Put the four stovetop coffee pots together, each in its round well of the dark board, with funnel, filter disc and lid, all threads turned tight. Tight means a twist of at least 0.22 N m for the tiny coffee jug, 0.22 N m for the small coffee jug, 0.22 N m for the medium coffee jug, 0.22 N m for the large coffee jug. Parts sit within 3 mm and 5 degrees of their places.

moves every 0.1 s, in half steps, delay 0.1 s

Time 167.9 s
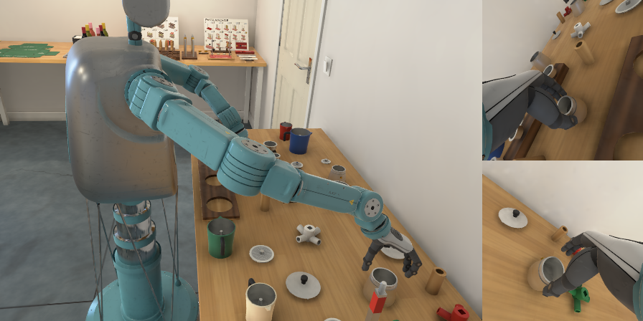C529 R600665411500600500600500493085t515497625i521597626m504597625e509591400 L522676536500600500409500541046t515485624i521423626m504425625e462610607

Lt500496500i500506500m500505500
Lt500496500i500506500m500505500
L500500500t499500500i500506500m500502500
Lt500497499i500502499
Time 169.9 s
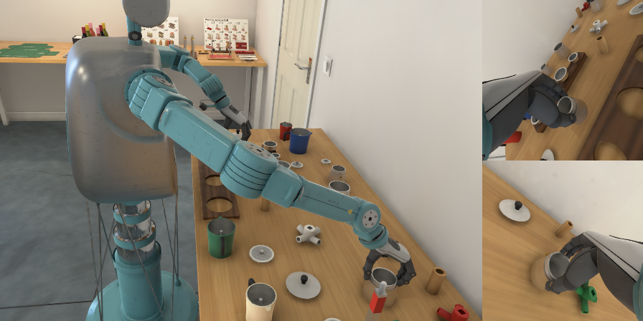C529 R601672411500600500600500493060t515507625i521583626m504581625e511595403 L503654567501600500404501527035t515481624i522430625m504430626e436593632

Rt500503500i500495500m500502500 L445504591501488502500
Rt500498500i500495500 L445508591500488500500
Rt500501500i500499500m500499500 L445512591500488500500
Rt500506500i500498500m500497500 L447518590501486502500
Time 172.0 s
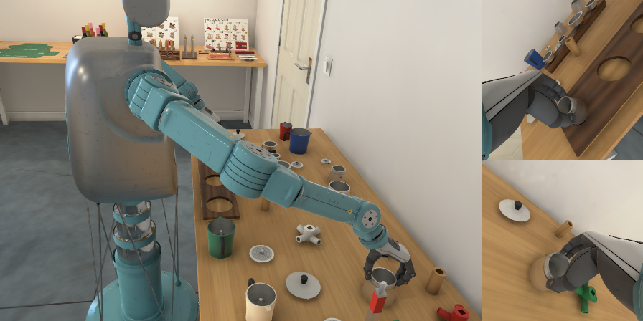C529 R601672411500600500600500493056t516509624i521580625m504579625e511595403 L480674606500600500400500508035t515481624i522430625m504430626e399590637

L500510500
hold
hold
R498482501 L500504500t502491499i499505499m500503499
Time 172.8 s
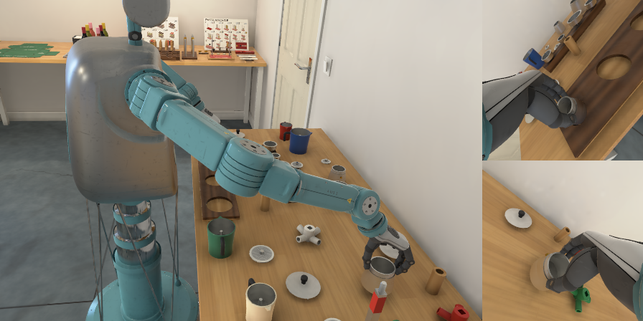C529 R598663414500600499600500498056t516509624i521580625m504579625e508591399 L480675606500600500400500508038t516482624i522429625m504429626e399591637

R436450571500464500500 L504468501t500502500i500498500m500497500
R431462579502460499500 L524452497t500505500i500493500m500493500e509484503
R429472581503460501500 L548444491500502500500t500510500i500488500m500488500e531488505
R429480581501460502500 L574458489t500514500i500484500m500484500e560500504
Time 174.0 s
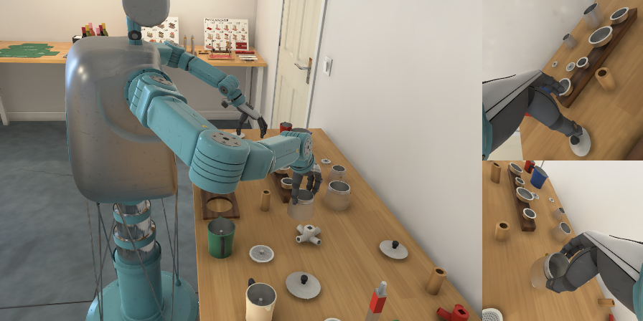C529 R553648465500600499566501575056t516509624i521580625m504579625e497583388 L525663599500600500401500514083t515503625i522404626m504405626e436592632

R427498582500460500500 L590510486499504498500
R427498582501460502500 L566512490
R428498584501460502500e539514532 L542512495
R427500582500460500500e544516540 L520508498
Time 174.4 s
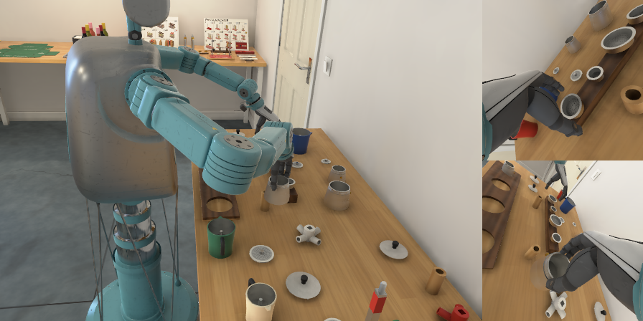C529 R537647482500600500540500592056t516509624i521580625m504579625e502586393 L542666596500600499401500516083t515503625i522404626m504405626e452594623

R427500582500460500500e549518549
R427502582501460502500e552518557
R428504584501460502500 L499500503
R427506582500460500500
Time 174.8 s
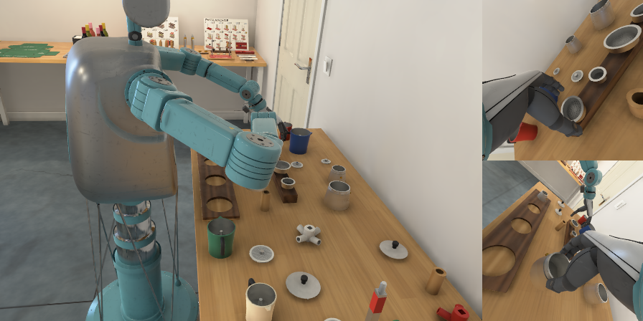C529 R521648500500600499511501599056t516509624i521580625m504579625e513589403 L543666596500600500401500516083t515503625i522404626m504405626e454596621

R427510580500460500500
R429512581501460502500
R429516581501460502500
R431522581502460499500
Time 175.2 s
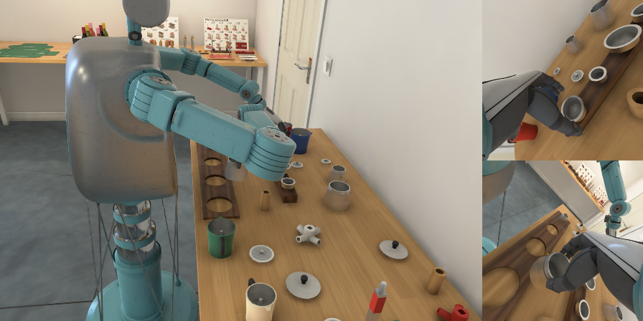C529 R503651520500600499477501597056t516509624i521580625m504579625e525597427 L543666596500600500401500516083t515503625i522404626m504405626e454595622

R432530578502462499500e520526603
R438546570500466500500e509528596
R449556558500472500500e498536580
R467554536503482501500e492534549
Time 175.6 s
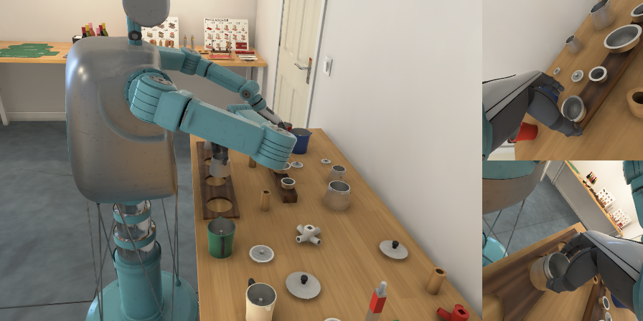C529 R490660535500600499452501588056t516509624i521580625m504579625e527604448 L543666597500600500401500516083t515503625i522404626m504405626e454595621

R486542515
R497522503502498499500
hold
R500500500
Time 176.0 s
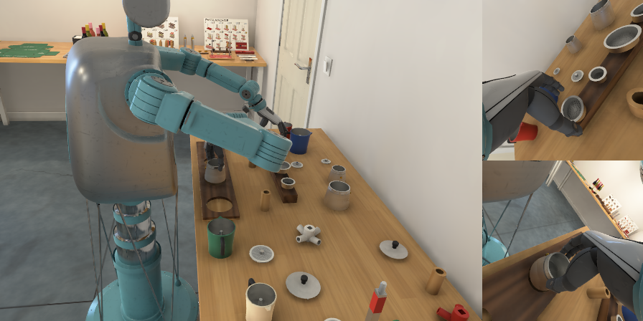C529 R488666537500600500449500586056t516509624i521580625m504579625e526607451 L543666596500600500401500516083t515503625i522404626m504405626e454596622

hold
hold
R500502500
R503508501
R503510501
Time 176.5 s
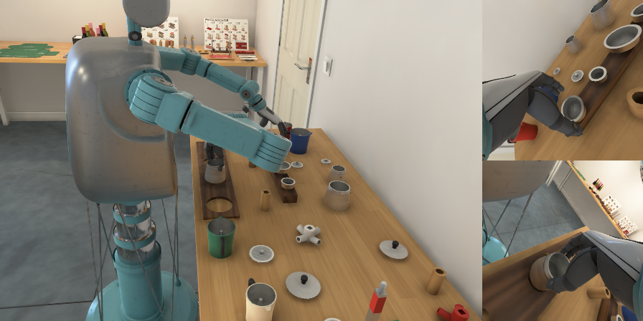C529 R488667537500600500449500586056t516509624i521580625m504579625e526607451 L543666596500600500401500516083t515503625i522404626m504405626e454596622

R500510500
R500510500
R500510500
R500510500
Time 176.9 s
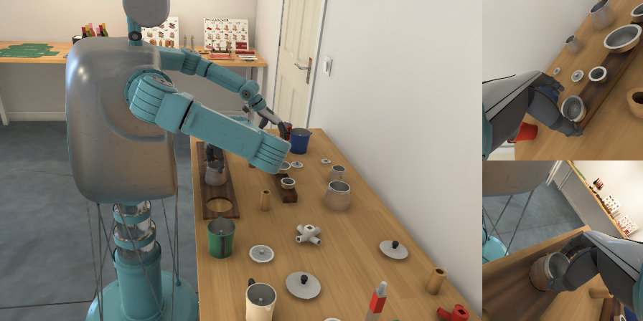C529 R488669537500600500449500586056t516509624i521580625m504579625e525609451 L543666596500600500401500516083t515503625i522404626m504405626e454596622

R500510500
hold
hold
R500502500t500509500i499494500m500497500 L500512500t500498500i500502500m500502500
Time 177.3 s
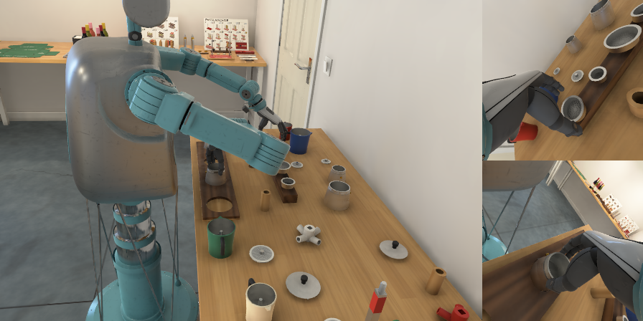C529 R488671537500600500449500586056t516509624i521580625m504579625e525610451 L543666596500600500401500516083t515503625i522404626m504405626e454596622

Rt500503500i500498500m500499500 L500524500t500496500i500504500m500504500
Rt500499500i500501500m500501500 L500528500i500504500m500504500e508506491
R500496500t500499500i500501500 L503524501503500501500t500496500i500504500m500505500e508504491
R499480498t500498500i500502500m500502500 L502518499t500496500i500504500m500505500
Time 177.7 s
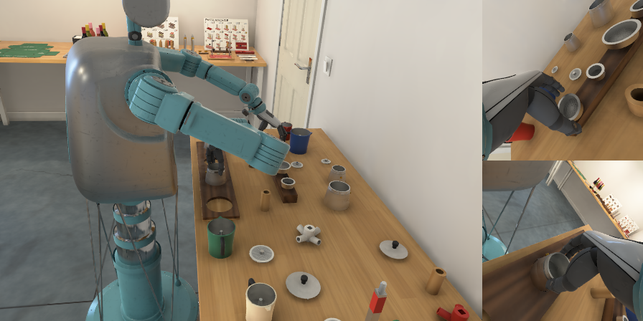C529 R488671538500600500449500586058t515507624i521581625m504580625e525609451 L543671596500600500401500516076t515499625i521408626m504408626e455597620

R506462498500502500500t500498500i500503500m500503500 L500514500i500504500m500505500
R534452494500514500500t500495500i500507500m500507500 L500506500t500496500i500504500m500505500
R567452485500528500500t500490500i500512500m500513500 Li500504500m500505500
R591468477498538501500t500486500i500516500m500516500 Lt500496500i500505500m500505500
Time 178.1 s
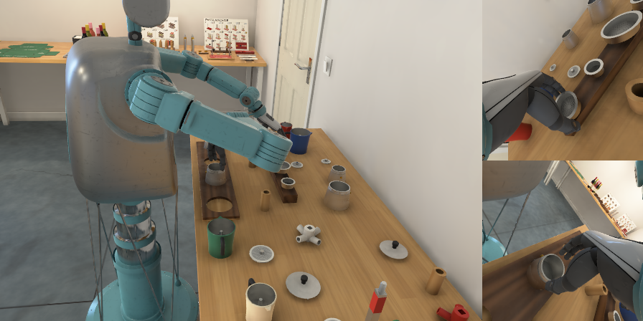C529 R493663536500600500456500590068t515504624i521586625m504586625e527604446 L543673597500600500401500516066t515495625i521413626m504415626e455598619

R605484473498544501500m500513500 Lt500496500i500505500m500505500
R609494474500546500500t500496500i500507500 Li500505500m500505500
R609498474502544499500m500503500e495486458 Lt500496500i500505500m500506500
R609502474500544500500e495486466 Lt500496500i500505500m500506500
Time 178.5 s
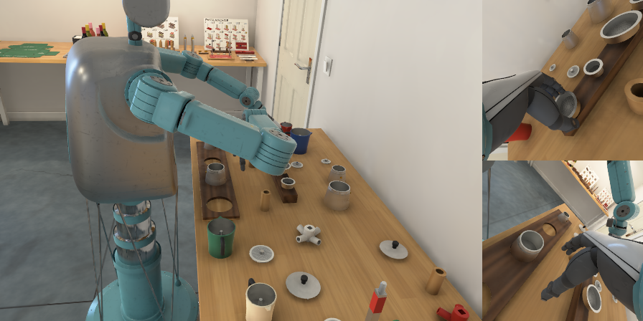C529 R513659532500600499483501598094t515491624i521601625m504600625e526602438 L543673596500600500401500516057t515491625i521418626m504420626e455598619

R609504474500546500500e496492474 Lt500496500i500505500m500506500
R609506474500546500500 Lt499500500i500501500m500501500
R609506472499546498500 Lt500496500i500502500m500502499
R609504472499546498500 Lt500491499i499504499m500503498
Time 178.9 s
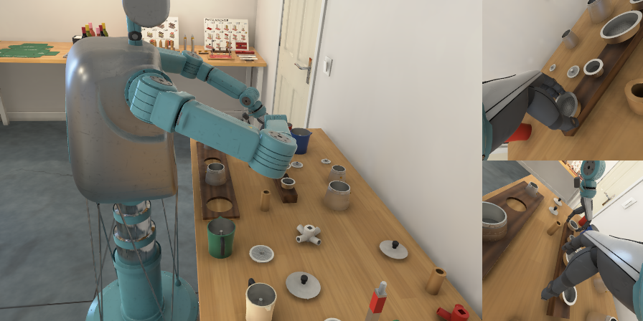C529 R536660526499600500517500599094t515492624i521602626m504601625e525600432 L544673596500600500401500516052t515490625i521422626m504424626e455598619

R609506474500546500500 Lt501488499i499506499m500504498
R609506474500544500500 Lt501490499m500505499
R607506474499544498500 Lt500490499i500508499m500506499
R607506474499546498500e508496527
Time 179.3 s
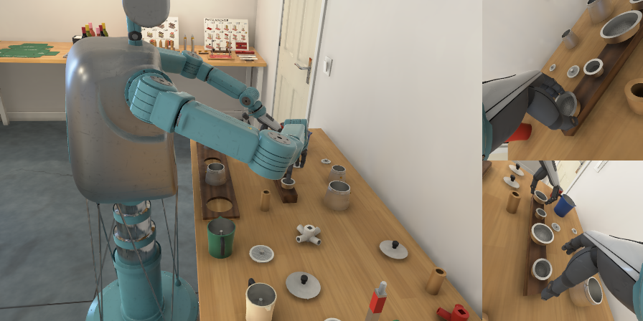C529 R563661520499600500553501585094t515492624i521602626m504601625e526601433 L543673596500600501401500516049t516487624i521423625m504423625e455598619

R607508474499546498500
R607506474499544498500 Lm501506499
R602506476499542498500
R579504483499534498500
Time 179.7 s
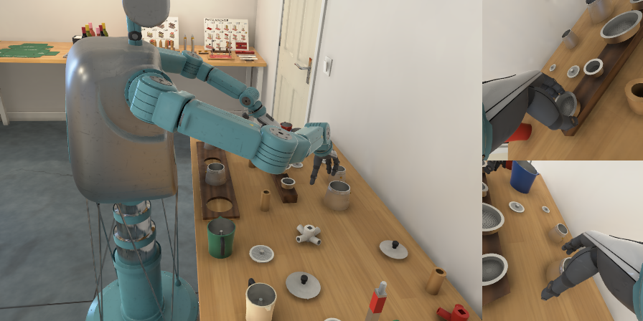C529 R584663515499600500576501566094t515492624i521602626m504601625e527600439 L543673596500600501401500516049t515487624i521423625m504424625e455598619

R551502490499522498500
R525500494499510498500
R508500499
hold
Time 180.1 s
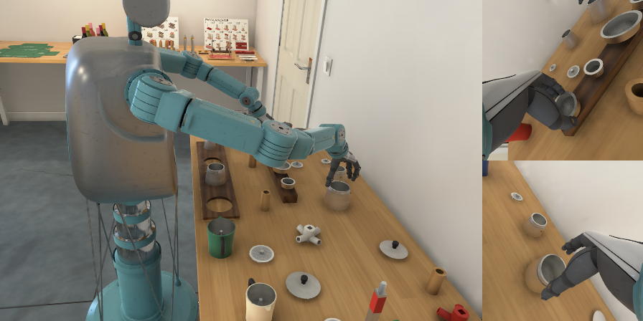C529 R596663512499600500586501551094t515492624i521602626m504601625e528601447 L543673596500600501401500516049t515487624i521423625m504424625e455598619

hold
hold
hold
R499512498t500504500i500498500m500495500 L498482501
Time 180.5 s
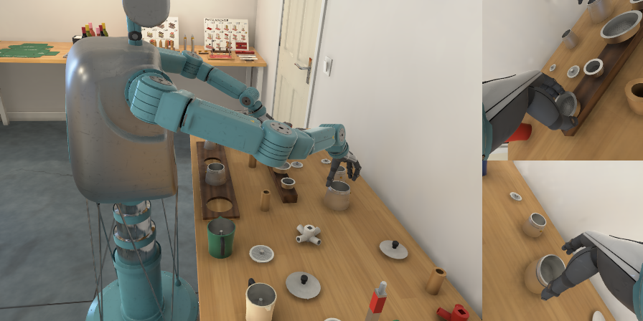C529 R597663512499600500586501551094t515492624i521602626m504601625e528601447 L543673596500600501401500516049t515487624i521423625m504424625e455598619

R499524498 L497460499
R498526501t500504500i500497500m500495500 L490434495500504500500
R498522501t500504500i500497500m500495500 L476420484500508500500
R500518500499500498500t500504500i500497500m500495500 L449434466498516501500e468462531
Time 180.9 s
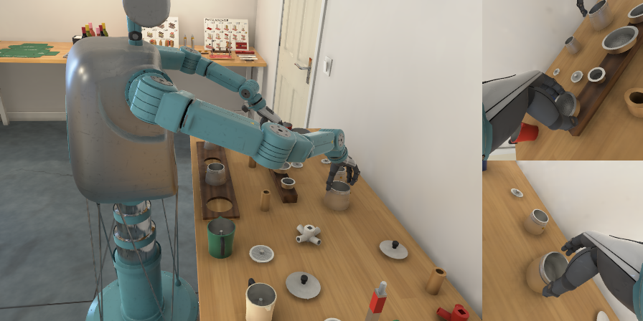C529 R597668512499600500586501551085t515497625i521598626m504596625e527603448 L542663596500600501402500518048t515487624i521424625m504424625e454595622

R500514500t500504500i500497500m500495500 L427456450498524501500e460472532
Rt500504500i500497500m500495500 L414474441501528502500e455480531
Rt500503500i500497500m500495500 L411484438501530502500e458488526
Rt500503500i500497500m500495500 L411490438498530501500e460492521
